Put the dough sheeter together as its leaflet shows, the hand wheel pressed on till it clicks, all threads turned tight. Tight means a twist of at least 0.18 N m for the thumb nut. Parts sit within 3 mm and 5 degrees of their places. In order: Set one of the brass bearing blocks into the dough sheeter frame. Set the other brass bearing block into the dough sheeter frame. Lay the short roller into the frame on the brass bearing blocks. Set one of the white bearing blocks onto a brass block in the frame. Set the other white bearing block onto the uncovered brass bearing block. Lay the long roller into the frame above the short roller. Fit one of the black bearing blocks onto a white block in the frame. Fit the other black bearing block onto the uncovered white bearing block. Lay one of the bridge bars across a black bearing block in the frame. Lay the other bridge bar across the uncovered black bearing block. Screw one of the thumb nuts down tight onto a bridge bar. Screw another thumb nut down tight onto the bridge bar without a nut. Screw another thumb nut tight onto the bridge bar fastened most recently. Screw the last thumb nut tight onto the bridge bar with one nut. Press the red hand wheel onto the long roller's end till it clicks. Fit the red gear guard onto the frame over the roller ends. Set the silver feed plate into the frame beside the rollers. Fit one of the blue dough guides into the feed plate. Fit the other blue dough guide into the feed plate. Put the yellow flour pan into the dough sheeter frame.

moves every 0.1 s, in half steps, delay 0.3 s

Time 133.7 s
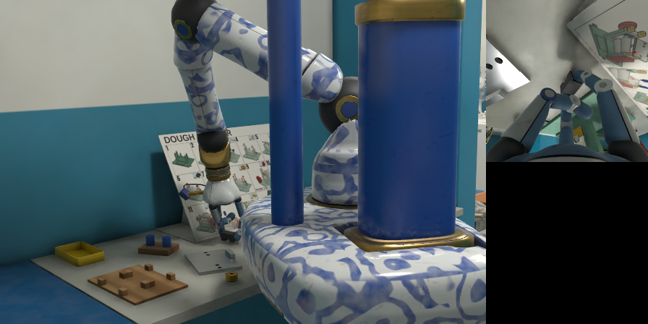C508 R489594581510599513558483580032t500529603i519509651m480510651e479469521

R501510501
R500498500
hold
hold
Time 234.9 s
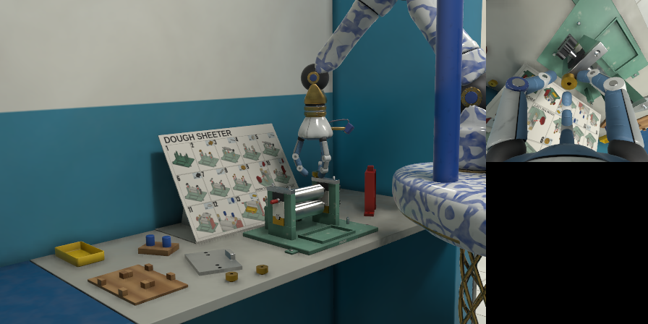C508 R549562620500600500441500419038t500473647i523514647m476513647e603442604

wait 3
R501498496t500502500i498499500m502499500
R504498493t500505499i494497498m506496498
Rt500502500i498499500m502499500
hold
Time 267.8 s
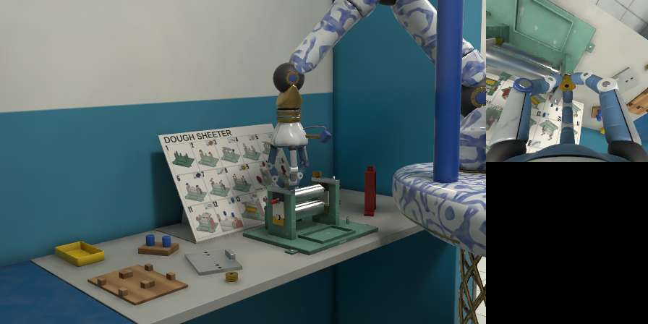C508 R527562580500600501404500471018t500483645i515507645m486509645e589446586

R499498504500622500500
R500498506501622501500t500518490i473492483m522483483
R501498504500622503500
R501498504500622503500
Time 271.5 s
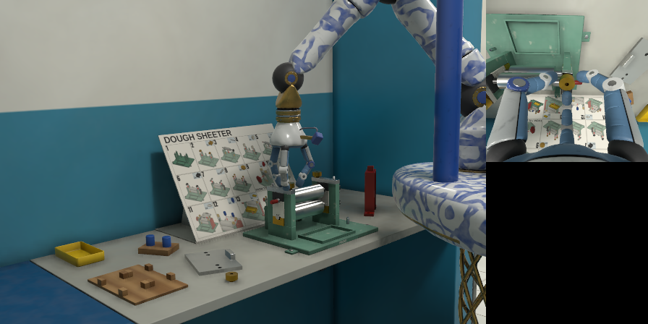C508 R527562580499600502415500448036t500474646i522513647m478513647e588446586

R501500499500378497500e500508528
R500500500500378500500
R501500499500378500500
R501500499501378499500
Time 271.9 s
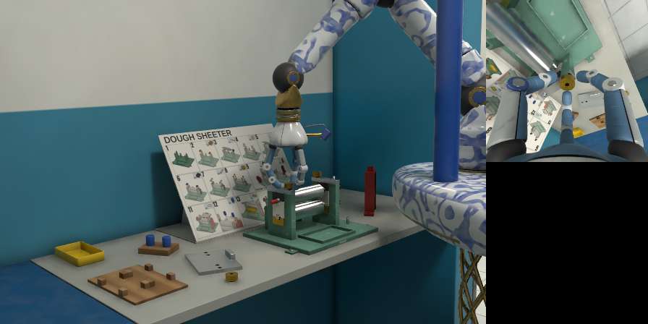C508 R527562580500600501475501403036t500474646i522513647m478513647e588447593

R503500500501378499500
R503500500501378499500
R501500501501380499500
R500500500500378500500
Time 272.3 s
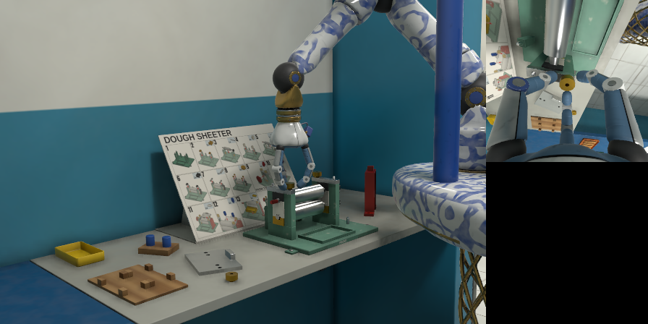C508 R527562580500600501558501419036t500474646i522513647m478513647e588450601

R500500500500386500500
R503498500500428500500
R501500501500472500500
hold
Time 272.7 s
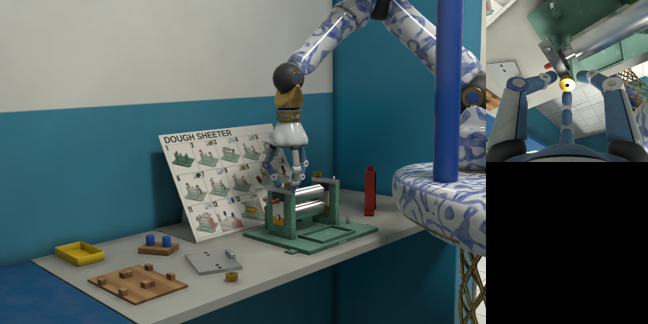C508 R527562580499600501600501498036t500474646i522513647m478513647e588454609

R500500500
Rt500502500i497498500m503498500
R501498499500502500500t500504500i495497500m505497500
R501500499500504500500
R500500500500506500500t500504501i495497500m505497500
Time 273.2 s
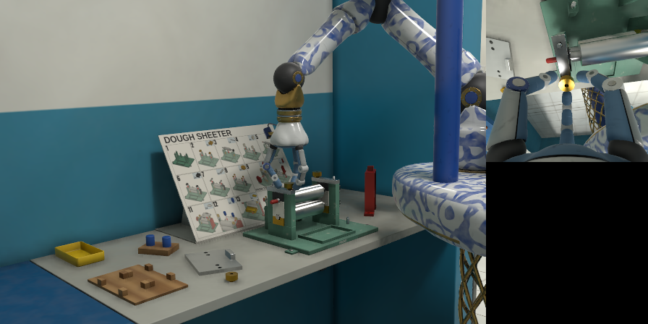C508 R527562580499600501600501503036t500474646i522513647m478513647e588455610

R500500500500514500500t500504501
R500500500500552500500t500501500i498499499m501499499
R500500500500594500500t500505497i492496496m507496496
R497498500499618501500t500503499i499500499m501499499
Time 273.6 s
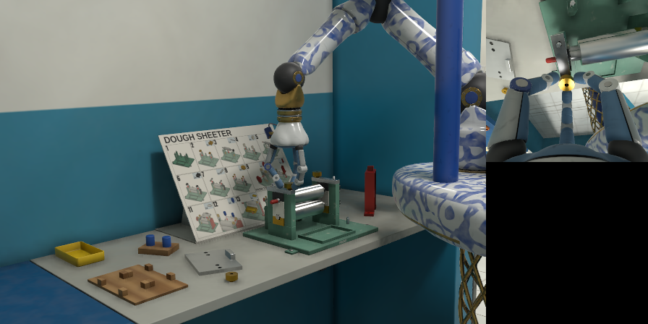C508 R528562580499600501600501500024t500478647i517510647m483510647e588454610

R497498500499622501500t500502499i498499499m502499499
R497498500499622501500t500508497i489495495m509494495
R499498499499622501500t500514494i480490489m518489490
R499498499499620501500t500517492i475488485m521486487
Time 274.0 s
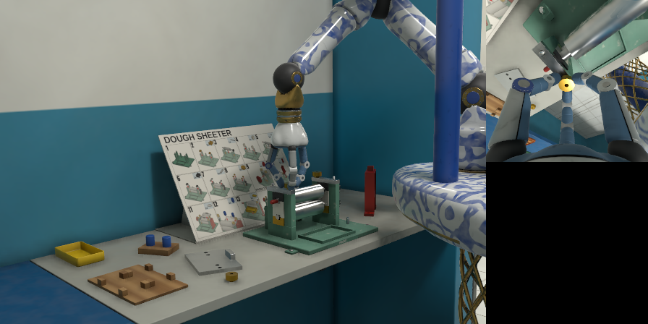C508 R527562580500600501572501430022t500481646i517509646m484510646e588451603

R497498500500622500500t500515493i476490486m520487488
R497498500500622500500t500514493i478492488m518488489
R499498501499622501500t500512494i479494489m515489490
R499498501499622501500t500511495i480495491m514490492
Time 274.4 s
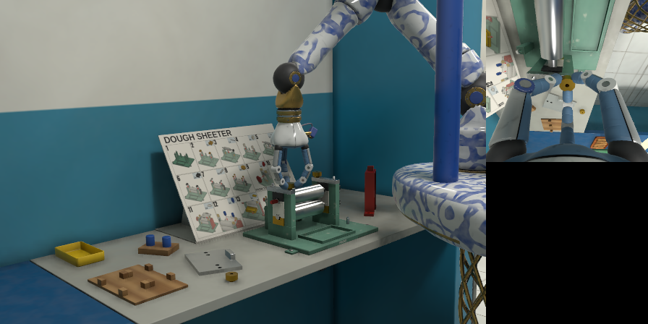C508 R527562580499600501503501400018t500483646i517506646m486509645e588448595

R499498501499622501500t500510495i481496491m513490492e500492460
R497498503499622501500i482496492m512491493
R497498503500622503500t500509496i482497492
R499500504499622501500
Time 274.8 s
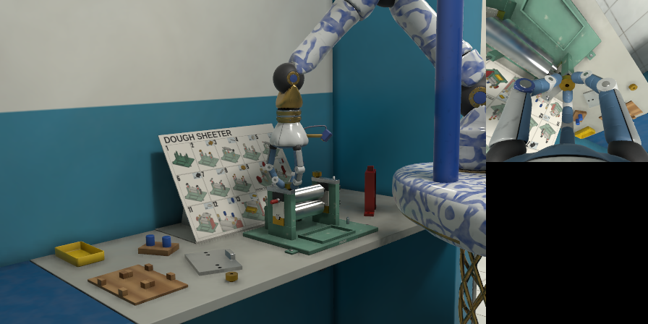C508 R527562580500600501425500433019t500482646i517507646m486509646e588446588

R500500503499624501500
R500498503500622500500
R500498503500620500500
R500500503499622501500
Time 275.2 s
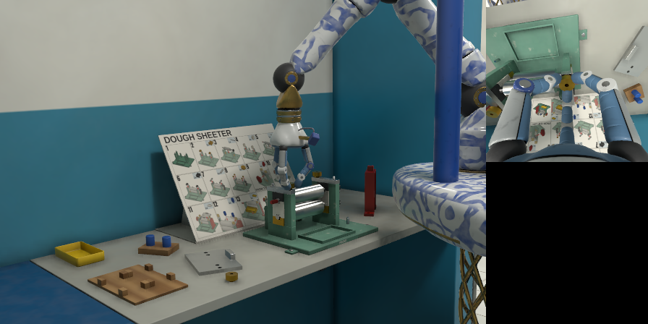C508 R527562580499600501403499526019t500482646i516507646m486509646e588445581

R501500504500624503500
R503500503501622501500i482497492m513493494
R503500503500622500500i483498492
R503500503499622501500m513493493
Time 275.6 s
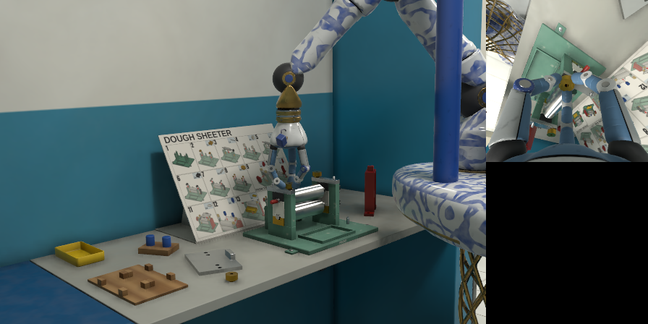C508 R527562580499600501457499590019t500481646i516507646m485508646e588445575

R503500503499622501500
R504500501500622500500t500509496m513494493e498506459
R503500500500622500500i484497493
R503500500500622500500m513494494
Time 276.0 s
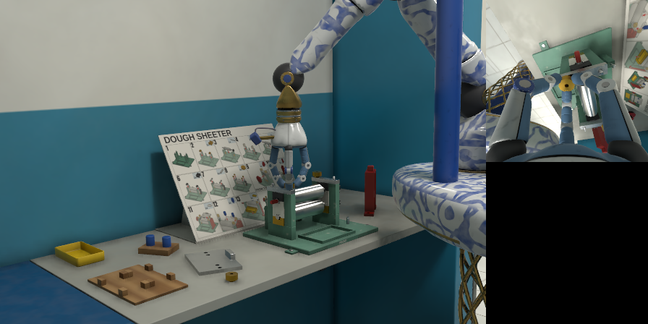C508 R527562580499600501532500595019t500482646i515508646m484508646e588446568

R503500500499614501500i484497492m514493493
R503500500500574500500
R503500500500530500500
hold
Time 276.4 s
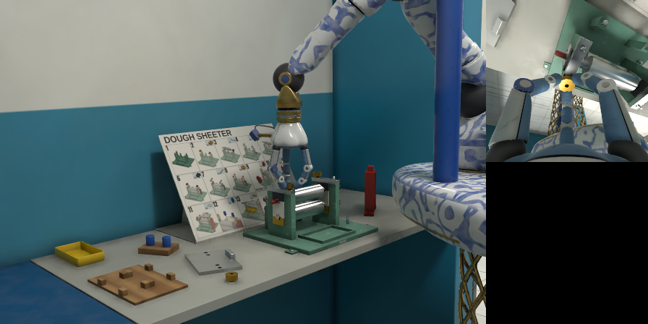C508 R527562580499600500596500528019t500482646i515509646m484509646e588447561

hold
R501500499503496500500t500506497i488497494m510495495
R501500499501486499500t500502499i496499498m504498498
R503500500501448499500t500499500i501500500m499500500
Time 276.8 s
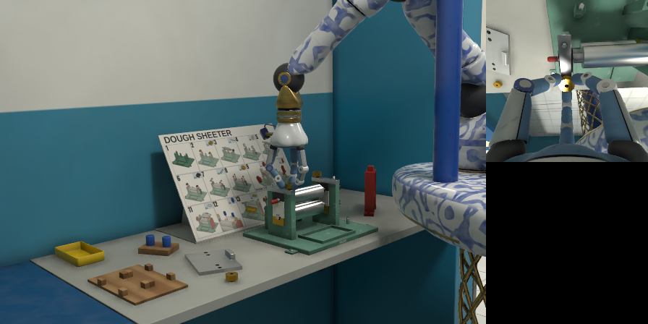C508 R527562580499600500599501515019t500482646i515508646m484509646e588448560

R501500501501406499500t500499500i501501500m499501500
R501498501501382499500t500499500i501501500m499502500
R501498501501378499500t500498500i502501500m498502500
R500498503500378500500t500496500i504502500m497503500
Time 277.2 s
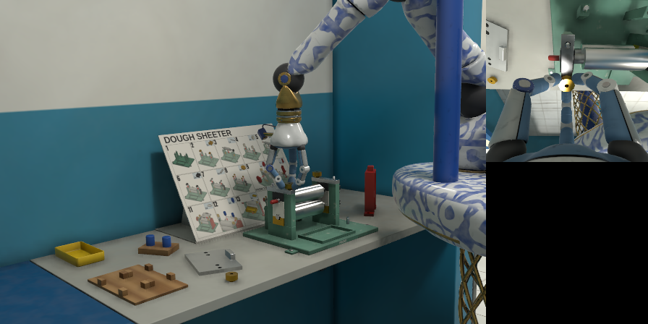C508 R527562580500600501592500539022t500480646i516509646m483508646e588447562

R500500503499378499500m497502500
R500500503501378499500
R499500501501378499500i502501500
R499498499501378499500m499501500
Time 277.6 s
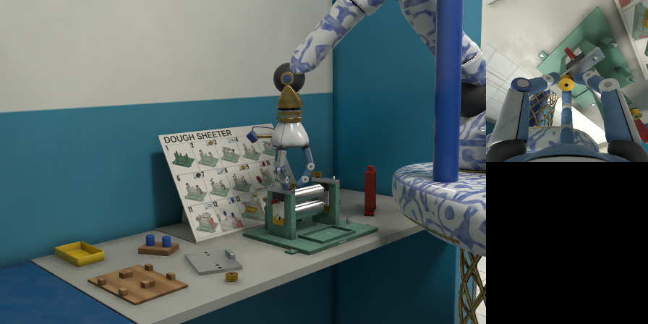C508 R528562581499600501519499598030t500476646i519511646m480511646e588446570

R500498500501378499500
R500500500501378499500e500500525
R500500500500380497500t500499500
R499500499500380497500
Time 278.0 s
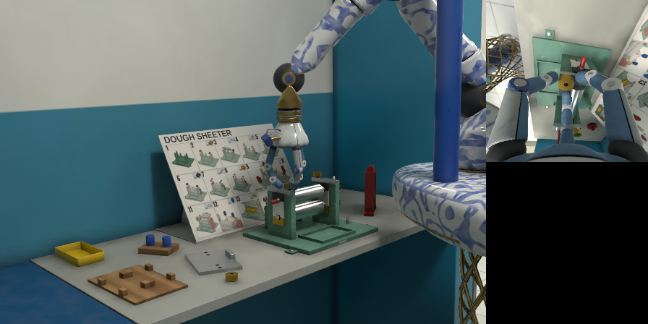C508 R527562581499600502436498577032t500476646i521512646m479512646e589445577

R497500500501378499500
R499500499501378499500
R499498499501378499500
R500500500501378499500
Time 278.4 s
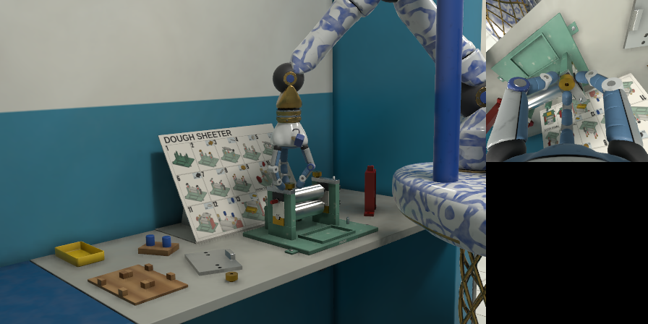C508 R527562581500600501401500512033t500475646i521512646m479513646e588446583

R501500499501378499500
R501500499500378497500
R501498499500378497500
R500500500500378500500
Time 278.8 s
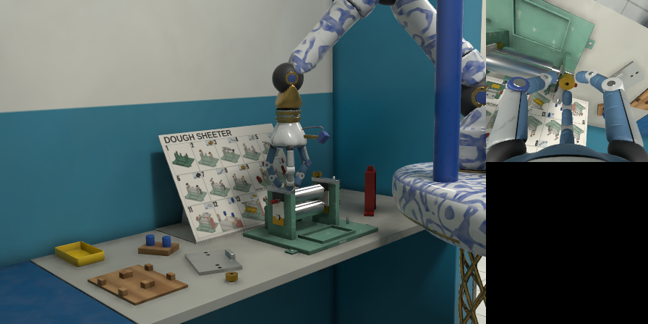C508 R527562580499600502427501431033t500475646i521512646m479513646e588447590

R501500499500380500500e500508528
R501500499501378499500
R501500499501378499500
R501500501501378499500
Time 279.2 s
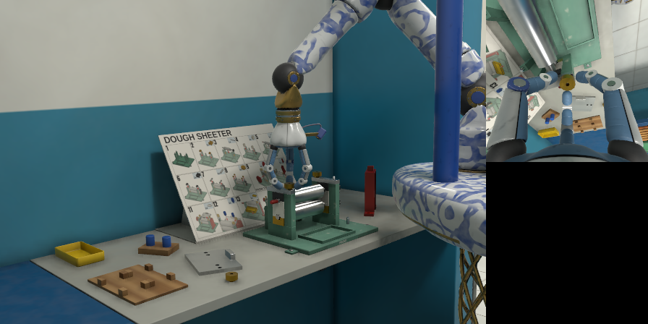C508 R527562580499600501506501400033t500475646i521512646m479513646e588448597

R501500501501380499500
R503500500500378500500
R503500500500386500500
R501498501500426500500
